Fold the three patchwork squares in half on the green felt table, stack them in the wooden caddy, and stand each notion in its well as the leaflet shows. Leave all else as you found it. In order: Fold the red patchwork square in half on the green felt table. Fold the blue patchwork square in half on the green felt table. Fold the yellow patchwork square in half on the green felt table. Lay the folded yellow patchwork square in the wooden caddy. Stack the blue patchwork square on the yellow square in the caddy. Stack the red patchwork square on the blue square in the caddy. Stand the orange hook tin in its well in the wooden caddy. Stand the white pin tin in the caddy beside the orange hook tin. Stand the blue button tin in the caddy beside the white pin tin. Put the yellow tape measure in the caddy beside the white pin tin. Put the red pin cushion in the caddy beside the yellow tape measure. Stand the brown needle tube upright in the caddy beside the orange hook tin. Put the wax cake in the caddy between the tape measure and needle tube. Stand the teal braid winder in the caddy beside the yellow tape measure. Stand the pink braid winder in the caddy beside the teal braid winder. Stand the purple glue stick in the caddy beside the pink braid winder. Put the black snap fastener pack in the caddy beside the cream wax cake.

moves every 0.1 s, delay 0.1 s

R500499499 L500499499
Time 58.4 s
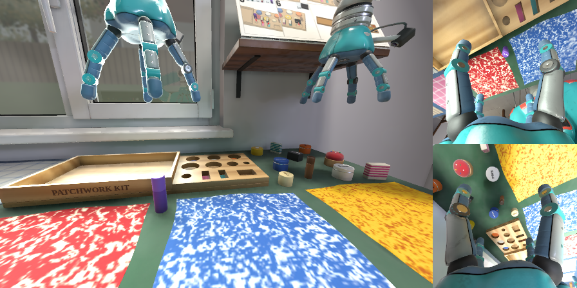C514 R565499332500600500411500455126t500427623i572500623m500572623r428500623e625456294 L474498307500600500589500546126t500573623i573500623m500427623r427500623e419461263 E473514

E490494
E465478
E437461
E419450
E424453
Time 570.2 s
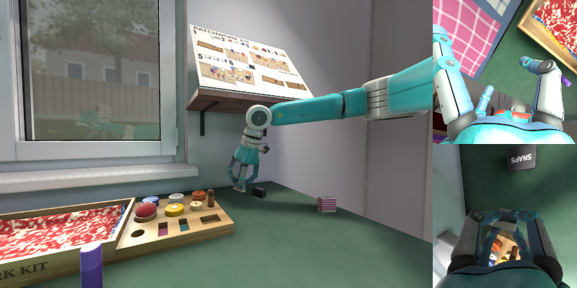C502 R520536365480594528480524405021t500484622i516500622m500518622r482500622e599478331 L398506263500600500485500599067t500540624i596500609m500460623r404500609e373468196 E464502

R493498477500504500500
R493498476500503500500
R494498475500503500500
R494498475500504500500i478501488m499477487r523501487
R494498475500504500500
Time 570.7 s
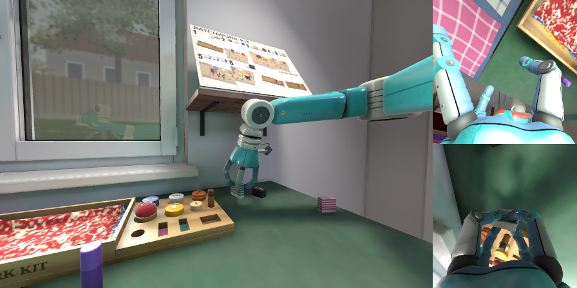C502 R517536352482594529473524407021t500484622i516500622m500518622r482500622e598478332 L398506263500600500485500599067t500540624i596500609m500460623r404500609e373468196 E464502

R493498477500504500500
R491498478500504500500
R490498480500504500500
R488499482500504500500i478501488m499477487r523501487e482505508
R485499484500503500500t500514493i478501488m499477487r523501487e477504508
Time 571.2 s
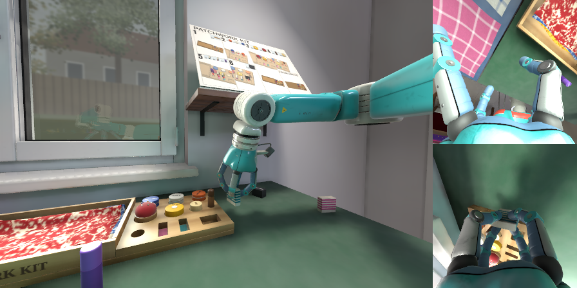C502 R512535340485594531466524409021t500484622i516500622m500518622r482500622e592481335 L398506263500600500485500599067t500540624i596500609m500460623r404500609e373468196 E464502

R484499486500503499500i478501488m499477487r523501487
R484499487500503500500i478501488m499477487r523501487
R483500487500503500500i478501488m499477487r523501487
R482498488500503500500i478501488m499477487r523501487
R483498489500503500500i478501488m499477487r523501487
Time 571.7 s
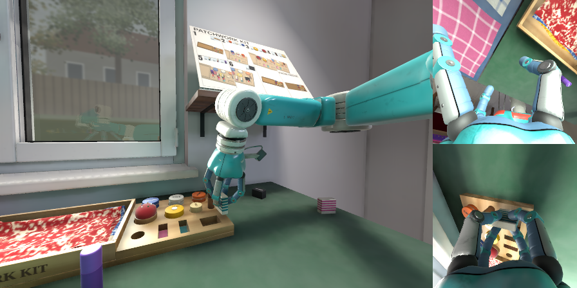C502 R504537333487594531460524411021t500484622i516500623m500518622r482500622e579485339 L398507263500600500485500599067t500540624i596500609m500460623r404500609e373469196 E464502

R484499490500503500500i478501488m499477487r523501487
R485500491i478501488m499477487r523501487
R485500491i478502488m499477487r523501487
R486500492i478502488m499477487r523502487
R486500493i478502488m499477487r523502487
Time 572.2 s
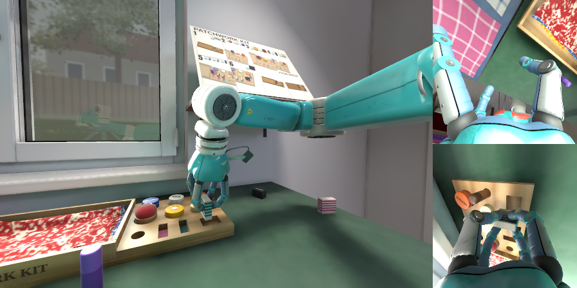C502 R495537328488594531457524413021t500484622i516500623m500518622r482500622e566488340 L398507263500600500485500599067t500540624i596500609m500460623r404500609e373469196 E464502

R487501494i478502488m499477487r523502487e483500501
R488501495i478502488m499477487r523502487
R489501496i478502488m499477487r523502487
R490501496501500500500i478502488m499477487r523502487
R491502496i479502488m499477487r523502487
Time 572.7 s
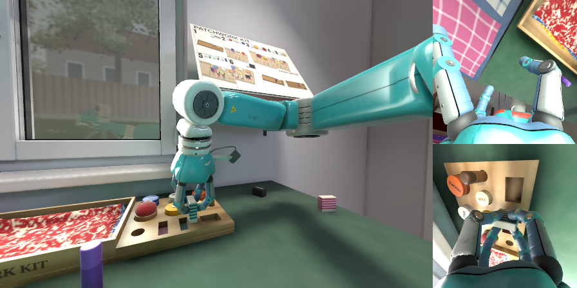C502 R488537325488594531457524413021t500484622i516500623m500518622r482500622e558488341 L398505263500600500485500599067t500540624i596500609m500460623r404500609e373468196 E464502

R492501497i479502488m499477487r523502487
Ri479502488m499477487r523502487
Ri479502488m499477487r523502487
Ri479502488m498477487r523502487
Ri479502488m498477487r523502487
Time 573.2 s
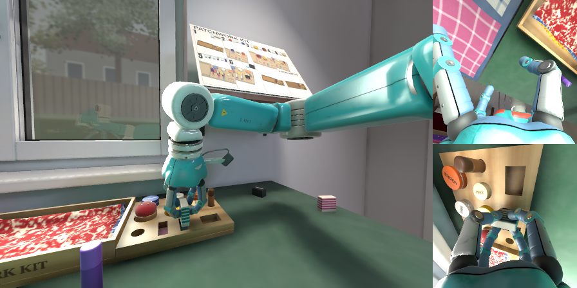C502 R484538324489594532457524413021t500484622i516500623m500518622r482500622e554489340 L398506263500600500485500599067t500540624i596500609m500460623r404500609e373468196 E464502

R500499499i479502488m498477487r523502487
Ri479502488m498477487r523502487
Ri479502488m498477487r523502487
Ri479502488m498477487r523502487
Ri479502488m498477487r523502487
R501499497500501500500i479502488m498477487r523502487
R501500496i479502488m498477487r523502487
Ri479502488m498477487r523502487
R500500499i479502488m498477487r523502487
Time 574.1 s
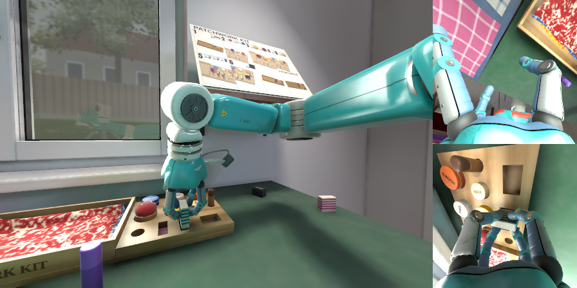C502 R484538323489594532456524413021t500484622i516500623m500518622r482500622e553490340 L398506263500600500485500599067t500540624i596500609m500460623r404500609e373468196 E464502

R500500499i479502488m498477487r523502487
R500501499i479502488m498477487r523502487
R501501499i479502488m498477487r523502487
R501501499i479502488m498477487r523502487
R500501500i479502488m498477487r523502487
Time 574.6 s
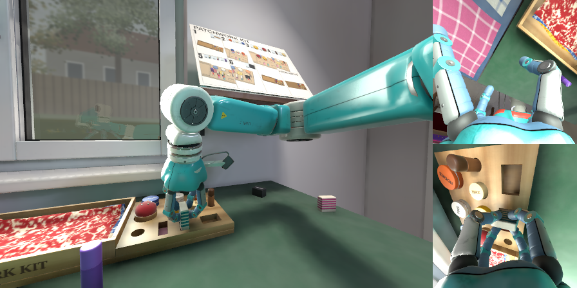C502 R484539323489594532456524413021t500484622i516500623m500518622r482500622e553490340 L398506263500600500485500599067t500540624i596500609m500460623r404500609e373468196 E464502

R500502500i479502488m498477487r523502487
R501502499i479502488m498477487r523502487
R501502499i479502488m498477487r523502487
R500501499i479502488m498477487r523502487
R500501499i479502488m498477487r523502487
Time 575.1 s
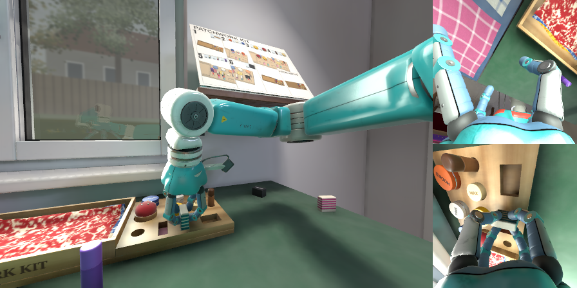C502 R484541323489594532456524413021t500484622i516500623m500518622r482500622e553491340 L398506263500600500485500599067t500540624i596500609m500460623r404500609e373468196 E464502

R501502499i479502488m498477487r523502487
R501502499i479502488m498477486r523502486
R501501500i479503488m498477486r523502486
R500501500i479503488m498477487r523502487
R500502500i479503488m498477487r523502487
R501499500i479503488m498477487r523503487
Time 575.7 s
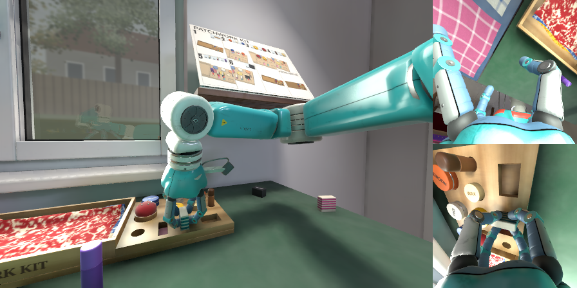C502 R484542323489594532456524414021t500484622i516500623m500518622r482500622e553492340 L398506263500600500485500599067t500540624i596500609m500460623r404500609e373468196 E464502

Ri479503488m498477487r523503487
R500499500i479503488m498477487r523503487
Ri479503488m498477487r523503487
Ri479503488m498477487r523503487
Ri479503488m498477487r523503487
Rt500508496i487502494m499485493r515502493
Rt500501499i498500499m500497499r503500499
Rt500499500i501500500m500501500r499500500
Rt500498500i502500500m500503500r498500500
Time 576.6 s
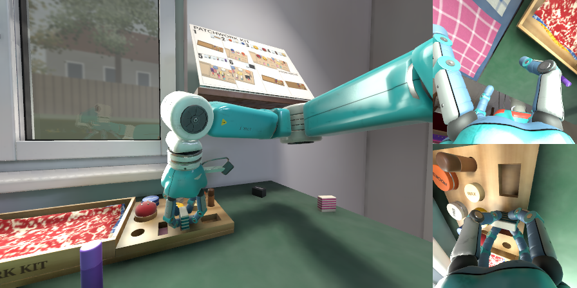C502 R484542323489594532456524413022t500483622i517500623m500518622r481500623e553492340 L398506263500600500485500599067t500540624i596500609m500460623r404500609e373468196 E464502

Rt500497500i503500500m500503500r497500500
Rt500493500i508500500m500506500r494500500
Rt500490500i511500500m500510500r490500500
Ri509500500m500508500r492500500
Rt500496500i505500500m500504500r496500500
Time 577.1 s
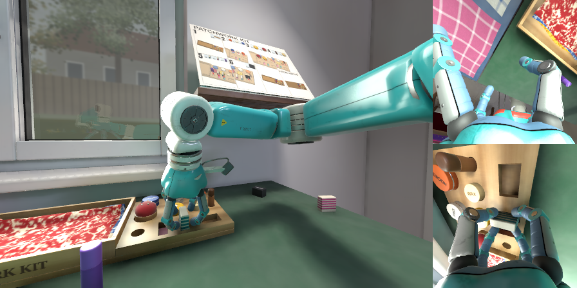C502 R484542323489594532456524413039t500474623i526500623m500527623r473500623e553492340 L398506263500600500485500599067t500540624i596500609m500460623r404500609e373468196 E464502

Ri501500500
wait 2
R501493499
R501488498
R501486498
R502487498
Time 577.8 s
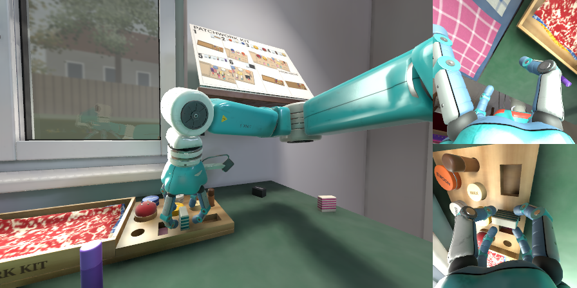C502 R484540323489594532456524414044t500471623i529500623m500529623r471500623e553491340 L398506263500600500485500599067t500540624i596500609m500460623r404500609e373468196 E464502

R504487500500499500500
R507487501499497499500
R511489504499495499500
R515492506499493499500
R517495507499493498500
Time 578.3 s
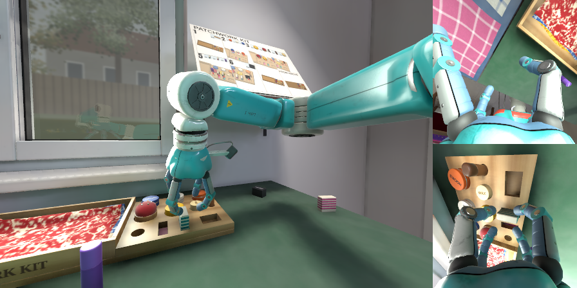C502 R487534323488594531460524411044t500471623i529500623m500529623r471500623e557487341 L398506263500600500485500599067t500540624i596500609m500460623r404500609e373468196 E464502

R517497507498493498500
R518498507498492498500
R520498508499491498500
R521498509499491498500
R521498509498492498500
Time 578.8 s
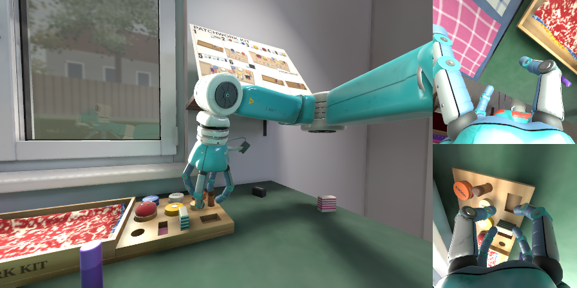C502 R497533328487595527475523406044t500471623i529500623m500529623r471500623e570484340 L398506263500600500485500599067t500540624i596500609m500460623r404500609e373468196 E464502

R522499509498491498500
R522499509499491498500
R523498509499491497500
R523498508498491497500
R524499508498490498500
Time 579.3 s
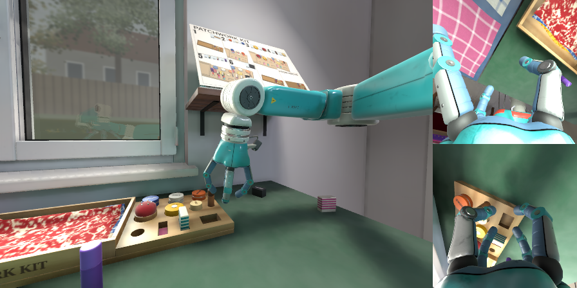C502 R509533333487597522492521403044t500471623i529500623m500529623r471500623e586481337 L398506263500600500485500599067t500540624i596500609m500460623r404500609e373468196 E464502

R524499508498490498500
R524499508498490498500
R524499508498490498500
R525499508499490497500
R525499508499490497500
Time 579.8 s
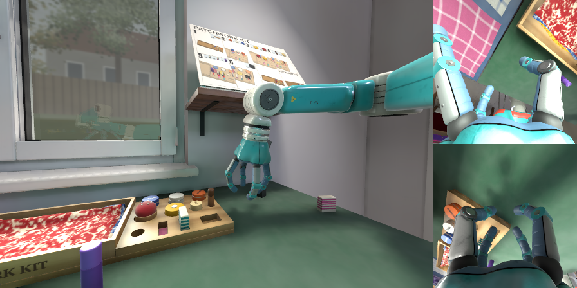C502 R521533337488598516512518402044t500471623i529500623m500529623r471500623e600475330 L398506263500600500485500599067t500540624i596500609m500460623r404500609e373468196 E464502

R525499508498490498500
R526499508498490498500
R526499507499490498500
R525499506499490497500
R525500506498490497500
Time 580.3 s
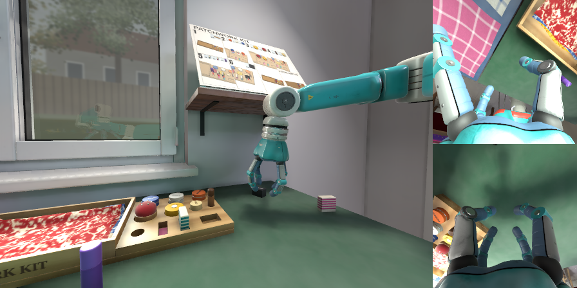C502 R535533342489599512531514406044t500471623i529500623m500529623r471500623e611469321 L398506263500600500485500599067t500540624i596500609m500460623r404500609e373468196 E464502

R525500506498490498500
R524499505498490498500
R524499504499491497500
R524500504499491498500
R524500503498491498500
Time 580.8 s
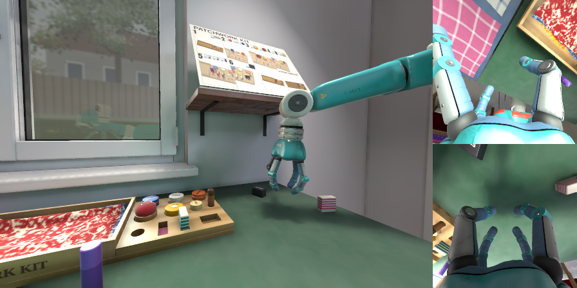C502 R548533345493599507549510413044t500471623i529500623m500529623r471500623e617462314 L398506263500600500485500599067t500540624i596500609m500460623r404500609e373468196 E464502

R523500503498491498500
R523500503499491498500
R522500502499491498500
R521500502499492498500
R521500502499492498500
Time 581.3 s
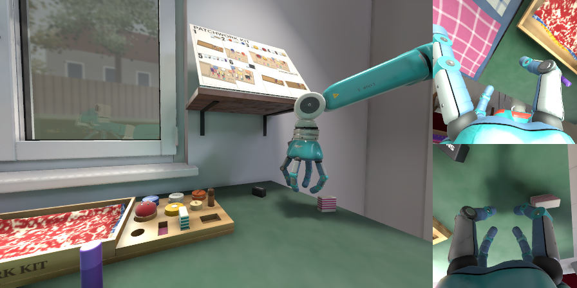C502 R561534347495600503563505423044t500471623i529500623m500529623r471500623e620457307 L398506263500600500485500599067t500540624i596500609m500460623r404500609e373468196 E464502

R520500501499492498500
R519500501499493498500
R517501502499493498500
R516501502499494498500
R515501501499496499500
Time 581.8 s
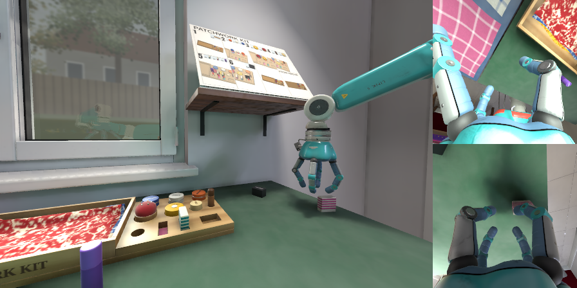C502 R571535348499600501574501433044t500471623i529500623m500529623r471500623e621454303 L398506263500600500485500599067t500540624i596500609m500460623r404500609e373468196 E464502

R514502501e503500495
R513503501
R512503501
R510503500
R505501500
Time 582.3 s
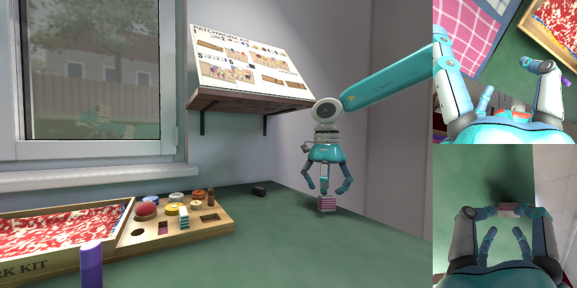C502 R578537349500600500576500435044t500471623i529500623m500529623r471500623e622452300 L398505263500600500485500599067t500540624i596500609m500460623r404500609e373468196 E464502

hold
hold
R501501500
R501503500500499499500
R501504500
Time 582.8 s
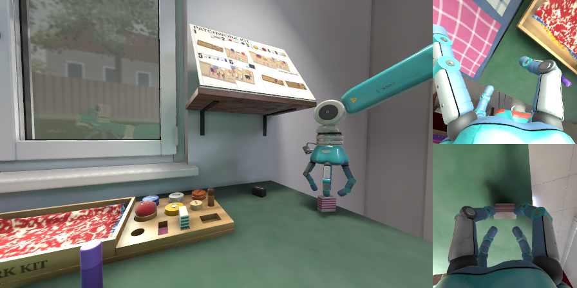C502 R580538349500600500576500435044t500471623i529500623m500529623r471500623e622452300 L398505263500600500485500599067t500540624i596500609m500460623r404500609e373468196 E464502

R501505500
R501506500
R500506500
R500505500501500500500
R501505500
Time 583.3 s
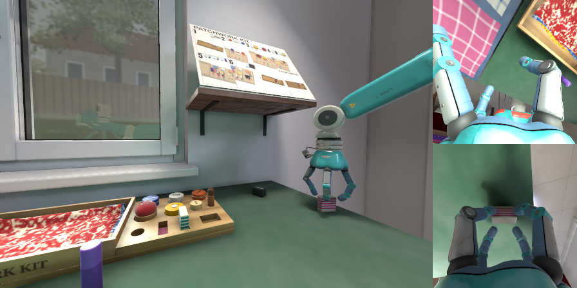C502 R580541350500600500577500436044t500471623i529500623m500529623r471500623e622454302 L398505263500600500485500599067t500540624i596500609m500460623r404500609e373468196 E464502

R501504500
R500503500
hold
R500500499
hold
